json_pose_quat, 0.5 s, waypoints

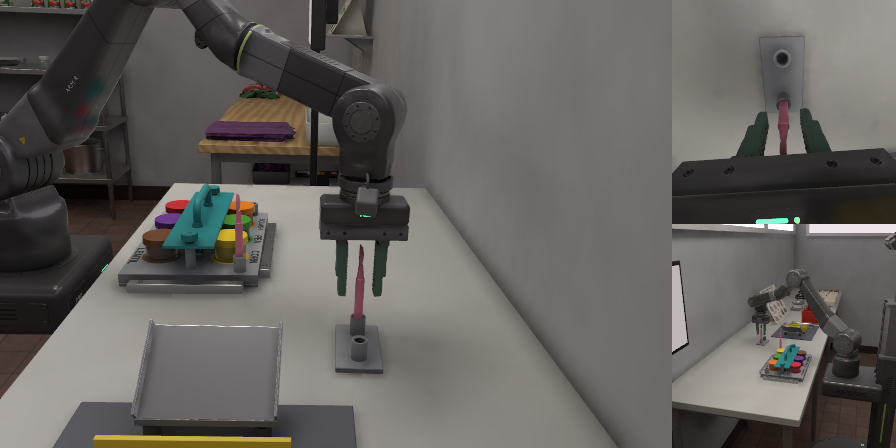R 633 -284 940, 0 0 -100, -100 -1 0, 36. Base. Camera 558 -970 1268, 6 94 -33, 100 -5 4
{"arm": {"position": [0.633, -0.284, 0.940], "rotation": [0.000, 0.711, -0.703, -0.001], "gripper": 0.036}, "base": [0.000, 0.000, 0.000]}

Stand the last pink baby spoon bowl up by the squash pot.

{"arm": {"position": [0.634, -0.284, 0.937], "rotation": [0.000, 0.711, -0.703, 0.000], "gripper": 0.009}}
